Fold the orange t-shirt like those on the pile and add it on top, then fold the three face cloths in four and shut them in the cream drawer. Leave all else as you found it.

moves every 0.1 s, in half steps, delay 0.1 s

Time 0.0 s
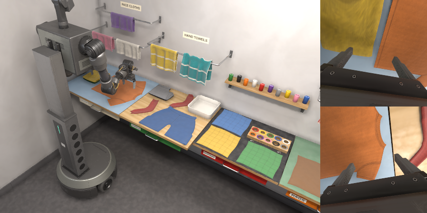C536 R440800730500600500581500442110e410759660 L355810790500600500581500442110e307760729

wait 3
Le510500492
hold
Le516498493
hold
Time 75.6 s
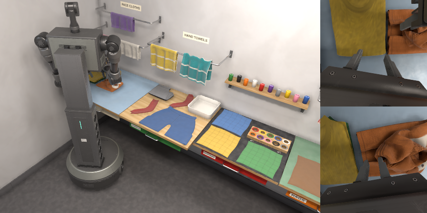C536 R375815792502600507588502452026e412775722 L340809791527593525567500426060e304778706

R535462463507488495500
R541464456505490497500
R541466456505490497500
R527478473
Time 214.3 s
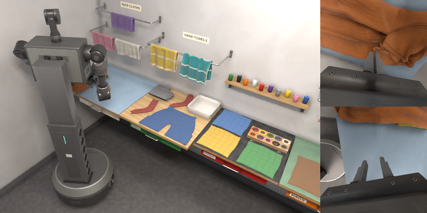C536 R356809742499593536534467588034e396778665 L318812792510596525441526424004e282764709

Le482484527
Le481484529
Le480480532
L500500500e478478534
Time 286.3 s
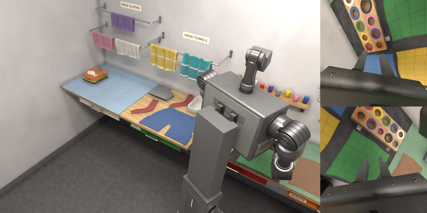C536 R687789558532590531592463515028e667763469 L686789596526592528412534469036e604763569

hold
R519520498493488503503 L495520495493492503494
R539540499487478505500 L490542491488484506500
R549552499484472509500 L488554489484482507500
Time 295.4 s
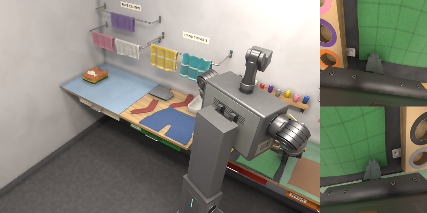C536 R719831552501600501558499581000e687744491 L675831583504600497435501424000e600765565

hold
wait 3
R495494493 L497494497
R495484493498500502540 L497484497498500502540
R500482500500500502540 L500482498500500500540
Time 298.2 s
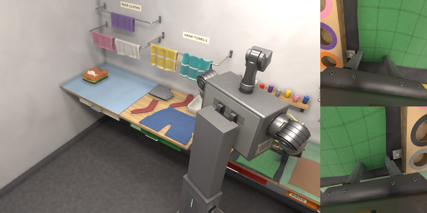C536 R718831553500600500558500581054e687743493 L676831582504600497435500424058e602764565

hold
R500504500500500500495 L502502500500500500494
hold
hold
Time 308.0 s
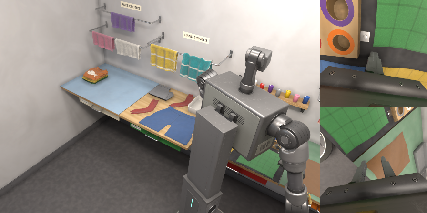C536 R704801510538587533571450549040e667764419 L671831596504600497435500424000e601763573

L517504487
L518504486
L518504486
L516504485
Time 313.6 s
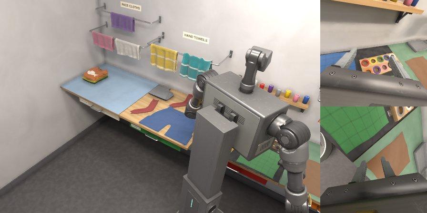C536 R705801510538587533571450549040e667764419 L679771606581540543547500412090e562760595

L496498499 B483500530
B477499540
R494498501500500498500 L492496498 B472499548
R498498502 B467498556
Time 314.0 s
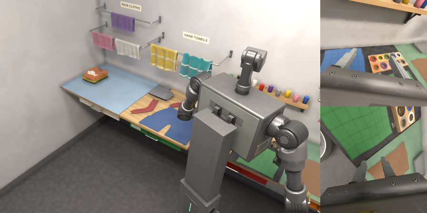C536 R696801517534587536566450556040e667764422 L661771609576541551556500417090e549760589

B463498564
L498500500 B460498570
B457497576
L496498499500498500500 B455497581
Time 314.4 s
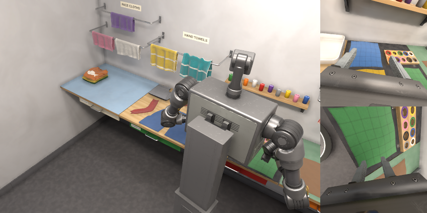C536 R676801526527586542554450567040e669763427 L625771610565541564570500429090e520760570

R498500500 B453496584
B452496583
B452496585
R500498498 B454496581
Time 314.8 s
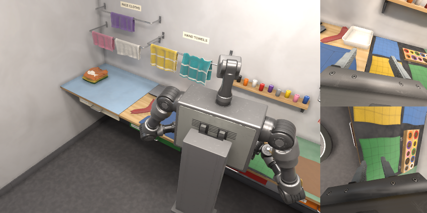C536 R649801533516586548537450578040e667762436 L579771602547541578586500448090e487760538

B456496579
B458497573
B461497567
B465498562
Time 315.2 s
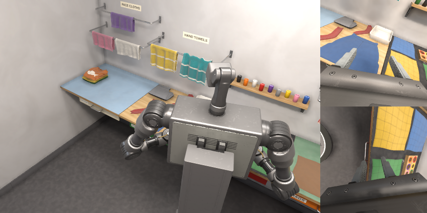C536 R624801533506586550518450585040e662763442 L539771585529541587595500469090e465760501

R502500498 L504500499 B470498554
B474498544
B480499536
B486499526
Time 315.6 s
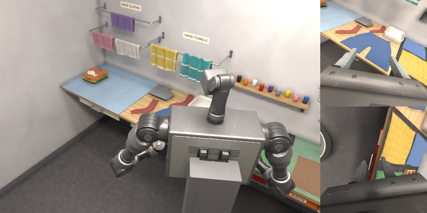C536 R607801530498586550505450586040e658763446 L516771568515540590599500484090e454760472

R504502501 L503502505 B491499516
L505502505500502500500
L503500503
hold
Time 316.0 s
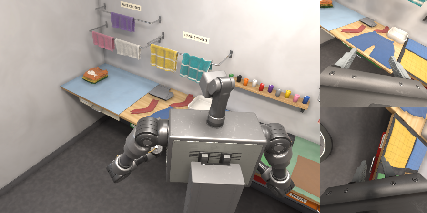C536 R604801528496586550502450586040e657763446 L512771564513540591599500486090e452760463

hold
hold
hold
hold
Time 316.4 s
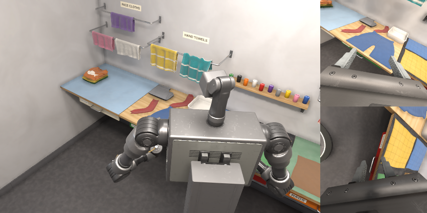C536 R603801529496586550502450586040e657763446 L511771564513540591599500486090e451760463

hold
hold
B500500501
B501500506
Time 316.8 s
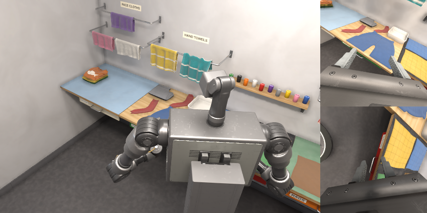C536 R603801529496586550502450586040e657763446 L511771564512540591599500486090e451760463

B503500515
B506500527
L498502502 B508500538
R497500503 B510500548
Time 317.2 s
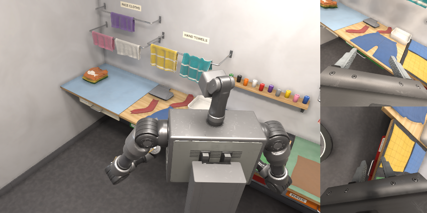C536 R598801532493586550498450586040e656763451 L505771563508540591600500491090e450760461

B512501557
B513501564
R498500500 L498498498 B514501571
B516501577
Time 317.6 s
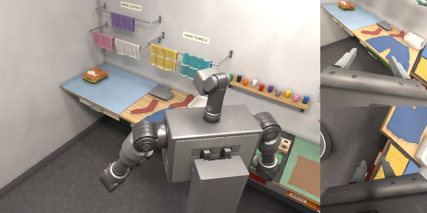C536 R580801543486586548484450585040e651763471 L483771558493540591600500507090e446760449

L498500500 B518501583
L498502502 B518502587
B518502589
L498500498 B519502590
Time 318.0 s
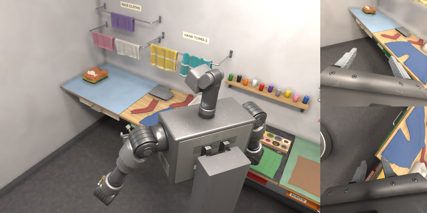C536 R552801553475586544465450579040e638763497 L454771545473540587596500530090e442760431

B519502587
B518502587
R500500500 B517502585
B517502580
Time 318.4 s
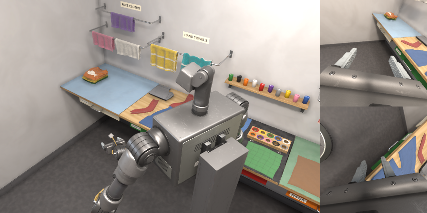C536 R521801555465586536447450568040e617763523 L427771524453540578586500552090e443759411

B516502573
B514501566
B512501557
L504498501 B511501550
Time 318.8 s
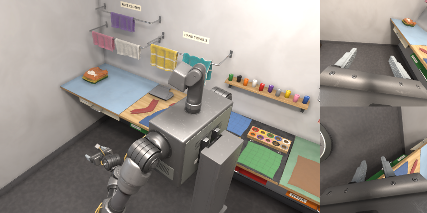C536 R494801552459586529434450556040e595763540 L409771503438540567573500568090e448759394

B509501541
R502500500 B507501531
L500500502 B505501519
R504500501 B503501510
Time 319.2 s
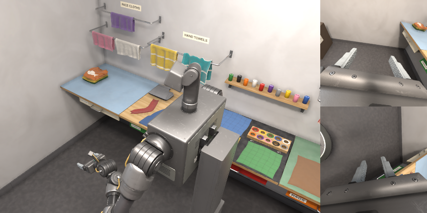C536 R481801548456586524429450549040e580763548 L401771490431540560566500576090e453760385

L502498502 B502501502
B505501499
B510500499
R498500502 B516500499
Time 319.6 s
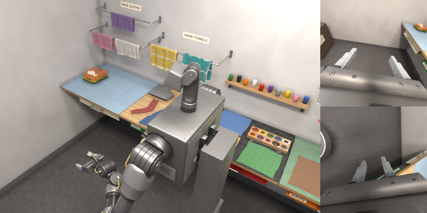C536 R479801548455586524428450548040e577762550 L400770489430540559565500576090e453760385

B522500499
B527500499
B532500499
B537500499
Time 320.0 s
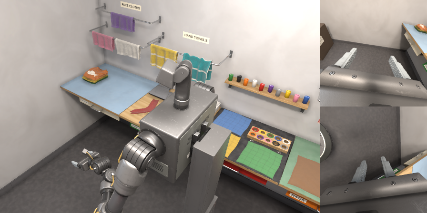C536 R471801554455586524428450548040e571763554 L392771495430540559565500576090e446760389

B541500499
B546500499
B550500500
B555500500
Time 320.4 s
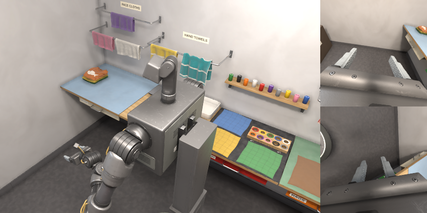C536 R457801564455586524428450548040e557763564 L378771505430540559565500576090e433760399

B558500500
B561500500
B564500500
B567500500
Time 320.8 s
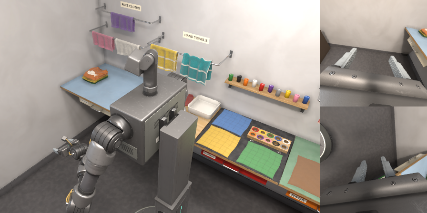C536 R437801578455586524428450548040e538763577 L358771519430540559565500576090e413760413

B570500500
B572500500
B575500499
B576500499
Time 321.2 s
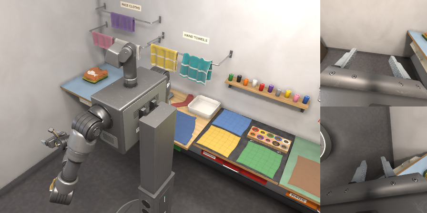C536 R413801595455586524428450548040e514763594 L334771536430540559565500576090e390760429

B579500500
B579500500
B579500500
B579500500
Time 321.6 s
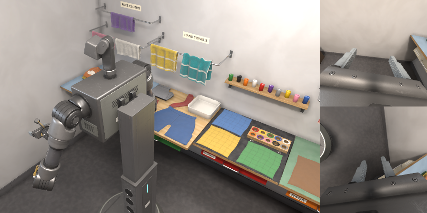C536 R387801614455586524428450548040e488763612 L308771555430540559565500576090e364760448

B578500500
B578500500
B577500500
B576500500
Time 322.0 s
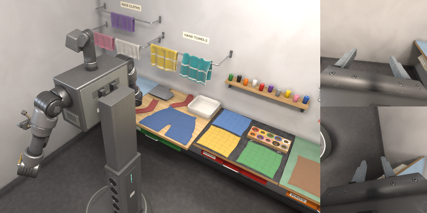C536 R360801632455586524428450548040e462763631 L281771574430540559565500576090e337760467

B574500500
B573500500
B570500500
B568500499
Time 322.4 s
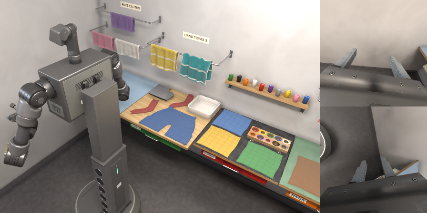C536 R335801650455586524428450548040e437763649 L256771591430540559565500576090e312760484

B563500499
B560500500
B557500500
B553500500
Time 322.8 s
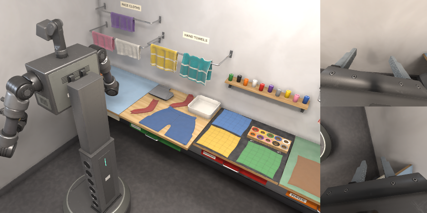C536 R314801665456586524428450548040e415763664 L235771607430541559565500576090e290760500

B550500500
B545500500
B541500500
B536500500
